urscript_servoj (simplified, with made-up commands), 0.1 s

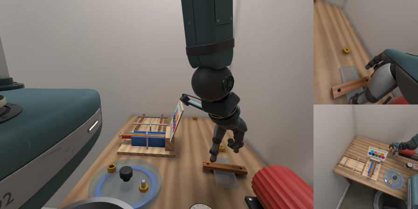R joints -36 38 129 -24 8, 431 295 945, -4 7 -100, 87 50 0, 53, tips 15 1 125, 15 93 126, 6 43 74. Torso joints 761. Base. Camera 256 -100 1184, -4 97 -25, 100 5 0
servoj([-0.6306, 0.6675, 2.2431, -0.4165, 0.1393])
rq_move(115)
set_thumb([0.015, 0.001, 0.125])
set_index([0.015, 0.093, 0.126])
set_middle([0.006, 0.043, 0.074])
set_torso([0.761])
set_base([0.000, 0.000, 0.0000])

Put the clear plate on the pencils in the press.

servoj([-0.6248, 0.6697, 2.2425, -0.4206, 0.1307])
rq_move(116)
set_base([0.000, 0.000, 0.0002])
